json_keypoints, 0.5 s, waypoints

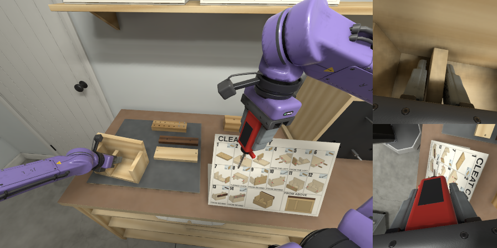R 318 -237 394, 0 -1 -100, 100 0 0, 46. L 606 192 55, 53 -29 -80, -48 -88 0, 29. Base. Head -15 43. Camera 130 -22 656, 70 -19 -68, -27 -96 0
{"right": {"points": [317.8, -235.8, 513.9, 284.8, -236.5, 393.9, 350.9, -236.8, 393.9]}, "left": {"points": [542.4, 226.5, 151.2, 594.4, 171.0, 55.3, 617.6, 213.6, 55.5]}, "base": [0.0, 0.0, 0.000], "head": [-0.270, 0.750]}

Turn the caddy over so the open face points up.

{"right": {"points": [318.5, -236.6, 514.3, 290.3, -237.2, 394.3, 346.7, -237.5, 394.3]}, "left": {"points": [541.6, 226.5, 185.7, 601.6, 183.1, 90.7, 610.3, 201.4, 90.0]}}
